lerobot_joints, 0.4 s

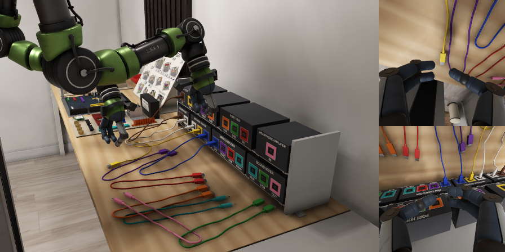R joints -17 3 101 -29 -99 -76, 512 -119 971, 21 24 -95, -5 97 23, 19, tips 0 -18 129, 12 18 131, -12 18 131. L joints -36 -24 105 33 -54 130, 261 20 855, -6 -2 -100, 27 -96 0, 24, tips 0 21 130, 12 -20 131, -12 -20 131. Torso joints 782. Base. Camera 55 -998 1305, 39 85 -36, 91 -42 0
{"right_j1.pos": -17.1, "right_j2.pos": 3.1, "right_j3.pos": 101.3, "right_j4.pos": -28.9, "right_j5.pos": -99.5, "right_j6.pos": -76.3, "right_grip.pos": 15, "right_thumb_x.pos": 0.0, "right_thumb_y.pos": -18.5, "right_thumb_z.pos": 128.9, "right_index_x.pos": 11.5, "right_index_y.pos": 17.8, "right_index_z.pos": 131.1, "right_middle_x.pos": -11.5, "right_middle_y.pos": 18.0, "right_middle_z.pos": 130.6, "left_j1.pos": -36.2, "left_j2.pos": -23.7, "left_j3.pos": 105.4, "left_j4.pos": 32.6, "left_j5.pos": -54.3, "left_j6.pos": 130.4, "left_grip.pos": 19, "left_thumb_x.pos": 0.0, "left_thumb_y.pos": 21.1, "left_thumb_z.pos": 129.6, "left_index_x.pos": 11.5, "left_index_y.pos": -19.9, "left_index_z.pos": 131.0, "left_middle_x.pos": -11.5, "left_middle_y.pos": -20.0, "left_middle_z.pos": 130.9, "t1.pos": 782.0, "forward.pos": 0.0, "left.pos": 0.0, "turn_left.pos": 0.0}

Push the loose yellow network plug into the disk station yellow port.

{"right_j1.pos": -17.1, "right_j2.pos": 3.1, "right_j3.pos": 101.3, "right_j4.pos": -28.9, "right_j5.pos": -99.5, "right_j6.pos": -76.3, "right_grip.pos": 15, "right_thumb_x.pos": 0.0, "right_thumb_y.pos": -18.7, "right_thumb_z.pos": 129.0, "right_index_x.pos": 11.5, "right_index_y.pos": 17.9, "right_index_z.pos": 131.0, "right_middle_x.pos": -11.5, "right_middle_y.pos": 18.5, "right_middle_z.pos": 131.0, "left_j1.pos": -36.5, "left_j2.pos": -23.5, "left_j3.pos": 101.5, "left_j4.pos": 33.2, "left_j5.pos": -50.8, "left_j6.pos": 128.6, "left_grip.pos": 27, "left_thumb_x.pos": 0.0, "left_thumb_y.pos": 26.1, "left_thumb_z.pos": 129.6, "left_index_x.pos": 11.5, "left_index_y.pos": -24.9, "left_index_z.pos": 131.0, "left_middle_x.pos": -11.5, "left_middle_y.pos": -25.0, "left_middle_z.pos": 130.9, "t1.pos": 782.0, "forward.pos": 0.2, "left.pos": 0.0, "turn_left.pos": 0.0}
